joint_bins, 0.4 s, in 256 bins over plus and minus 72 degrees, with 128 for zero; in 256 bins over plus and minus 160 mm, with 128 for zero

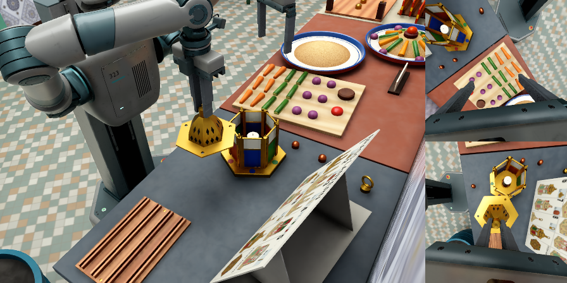R joints 136 20 -108 89 -48 92 -22, 548 -72 250, -1 0 -100, 99 -10 -1, 23. L joints 151 51 -124 105 -52 98 -64, 482 340 241, 0 0 -100, -94 34 0, 128. Torso joints 486. Base. Camera 1076 -572 794, -53 52 -67, 75 66 -8

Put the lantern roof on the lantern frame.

127 108 123 106 135 128 151 0 128 128 128 128 128 128 128 255 128 128 128 128
